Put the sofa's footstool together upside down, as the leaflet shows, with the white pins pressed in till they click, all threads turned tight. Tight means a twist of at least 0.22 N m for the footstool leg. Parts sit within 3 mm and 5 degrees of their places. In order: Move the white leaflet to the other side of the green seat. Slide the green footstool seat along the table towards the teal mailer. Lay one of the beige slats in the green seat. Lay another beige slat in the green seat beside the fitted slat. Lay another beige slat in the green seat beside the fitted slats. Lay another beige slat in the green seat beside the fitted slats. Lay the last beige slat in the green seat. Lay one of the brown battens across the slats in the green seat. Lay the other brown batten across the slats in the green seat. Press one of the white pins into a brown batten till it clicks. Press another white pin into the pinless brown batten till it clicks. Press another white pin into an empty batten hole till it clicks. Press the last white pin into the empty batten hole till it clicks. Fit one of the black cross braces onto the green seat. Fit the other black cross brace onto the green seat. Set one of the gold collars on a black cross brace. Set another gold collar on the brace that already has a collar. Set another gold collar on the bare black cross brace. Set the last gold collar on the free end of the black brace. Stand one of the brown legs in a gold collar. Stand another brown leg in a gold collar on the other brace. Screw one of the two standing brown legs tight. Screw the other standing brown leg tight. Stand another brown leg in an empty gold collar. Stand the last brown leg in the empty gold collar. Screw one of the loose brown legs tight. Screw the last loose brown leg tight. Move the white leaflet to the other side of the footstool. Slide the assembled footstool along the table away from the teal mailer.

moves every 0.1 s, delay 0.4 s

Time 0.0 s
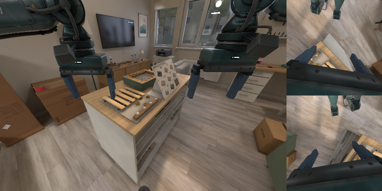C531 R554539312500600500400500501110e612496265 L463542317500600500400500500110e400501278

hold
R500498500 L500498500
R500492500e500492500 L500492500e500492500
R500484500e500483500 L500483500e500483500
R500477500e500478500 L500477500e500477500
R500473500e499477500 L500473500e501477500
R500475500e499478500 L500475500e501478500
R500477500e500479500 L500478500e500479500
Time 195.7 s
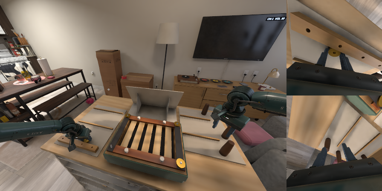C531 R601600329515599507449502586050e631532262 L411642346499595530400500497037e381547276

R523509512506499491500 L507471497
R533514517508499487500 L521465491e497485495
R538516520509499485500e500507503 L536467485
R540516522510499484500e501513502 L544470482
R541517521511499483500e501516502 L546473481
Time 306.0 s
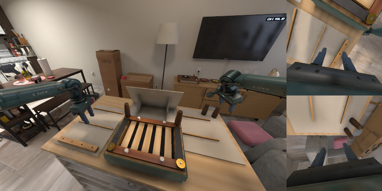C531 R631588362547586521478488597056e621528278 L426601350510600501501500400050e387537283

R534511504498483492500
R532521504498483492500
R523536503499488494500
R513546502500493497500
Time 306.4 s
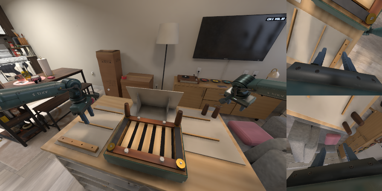C531 R645588364550581532453494588056e626532272 L426601350510600501501500400050e387536283

R504544501
R501533500
R500518500 L500500500
R499506500
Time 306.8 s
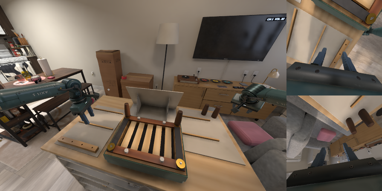C531 R657600365550577540436502576056e627538271 L426601350510600501501501400050e387537283

hold
hold
hold
B498497505
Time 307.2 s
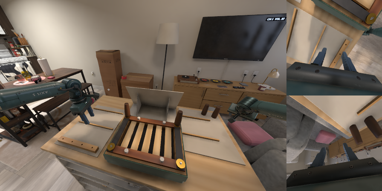C531 R658611365550576541434502575056e626541273 L426601350510600501501500400050e387537283

B496491514
B493483525
B490476534
B488471542
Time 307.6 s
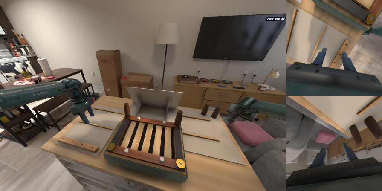C531 R658612365550576541434502576056e626541273 L426601350510600501501500400050e387537283

B487467547
B486465551
B486465552
B486466551
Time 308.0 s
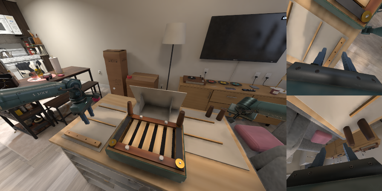C531 R658611365550576541434502576056e626541272 L426601350510600501501500400050e387537285

B487468547
B488472541
B491477533
B493483524
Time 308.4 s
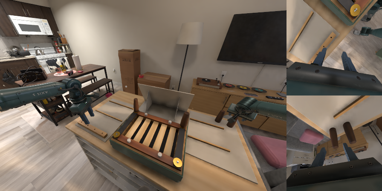C531 R658611365549576541435502576056e625541272 L426601350510600501501501400050e387537286

B496490514
hold
hold
hold
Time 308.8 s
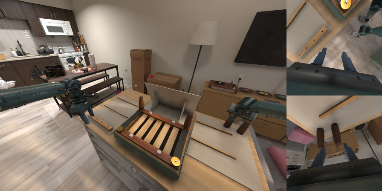C531 R658611365550576541435502576056e626541273 L426601350510600501501501400050e387537285

hold
hold
R500511499
R501521498
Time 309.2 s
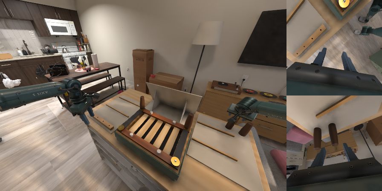C531 R658611365550576541435502576056e627541273 L426601350510600501501501400050e387537283

R501525498
R500521499
R499513500
hold
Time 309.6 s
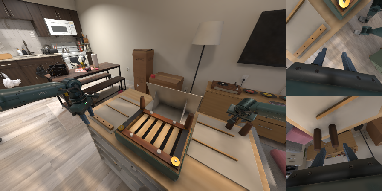C531 R658614365549577541434502575056e626542274 L426601350510600501501501400050e387537283

hold
hold
hold
R504508505499500501500
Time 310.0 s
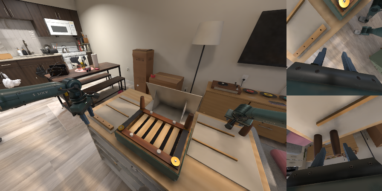C531 R658622365550576541434502575056e625545275 L426601350510600501501500400050e387537283

R509518511
R513527514
R515531514
R513526511500500500500
R509518508
R505508504
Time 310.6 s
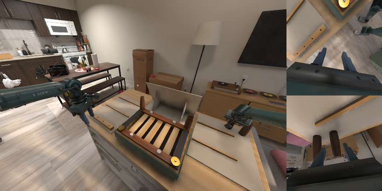C531 R660625367549577541434502575056e622548279 L426601350510600501501501400050e387537283

hold
hold
R500500500500500500460
R500500501500500500460
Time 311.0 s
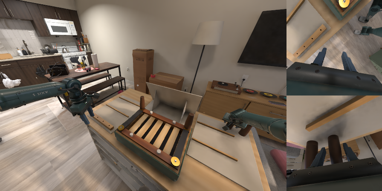C531 R665636372549577540434502575056e613561287 L426601350510600501501500400050e387537283

R500500500500500500460
R500500500500500500460
R501500500500500500490
R500500500500500500490
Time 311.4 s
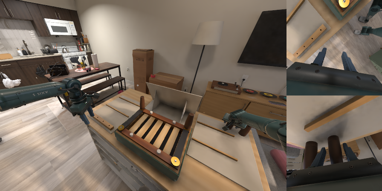C531 R665636372549577541434502575047e613561287 L426601350510600501501500400050e387537283

R500500500500500500490
hold
hold
hold
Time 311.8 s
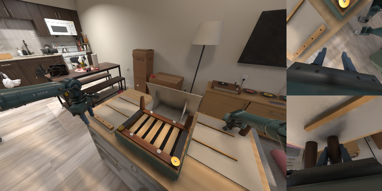C531 R665636372549577541434502575036e612561287 L426601350510600501501500400050e387537283

hold
R500485500
R500469501
R500454500
R500447500
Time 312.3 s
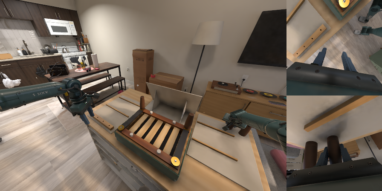C531 R665636372549577541434502575036e613561287 L426601350510600501501500400050e387537283

R500443500
R497444500500499500500
R487448500500497500500
R474455499500495500500e509473486
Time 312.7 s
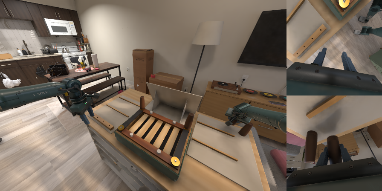C531 R665622372549577541434502575036e617553284 L426601350510600501501500400050e387537283

R460470498500492500500e509480485
R449484497500490500500e508488486
R445494497500490500500
R443499496500490500500
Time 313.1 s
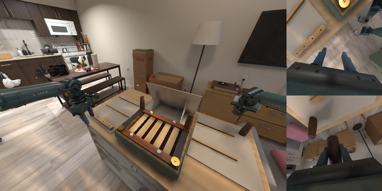C531 R662600372547577542432502574036e623541278 L426601350510600501501500400050e387537283

R442501496500489500500
R442500496500489500500
R443500496500489500500
R443500496500489501500e495493506
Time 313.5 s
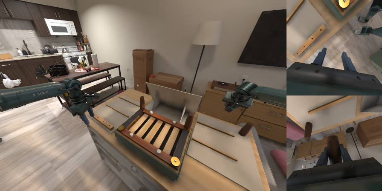C531 R640593371541577548423502564036e626534272 L426601350510600501501500400050e387537283

R443500496499488501500
R442500496499489500500
R442500496500489500500
R443500496500489500500
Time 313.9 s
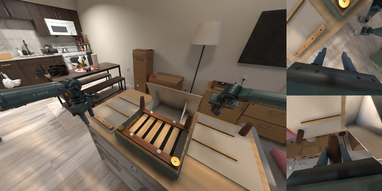C531 R616593369534577554414502550036e626534272 L426601350510600501501500400050e387537283

R443500496500489500500
R443500495500489500500e483495519
R442500495500489501500e480493520
R442499496500489501500
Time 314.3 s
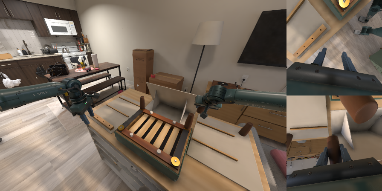C531 R589593368523577559406502534036e621531279 L426601350510600501501500400050e387537283

R443500495500489500500
R443500495500489500500
R443500495500489500500
R442500495500489501500
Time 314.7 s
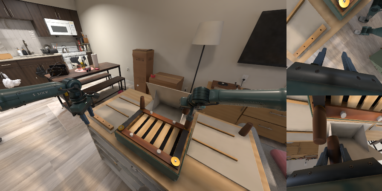C531 R564593366513577562402502519036e613528287 L426601350510600501501500400050e387537283

R443500495500489501500e469498519
R443499495500488500500e466497518
R443499495500489500500e464498517
R443500494500489500500
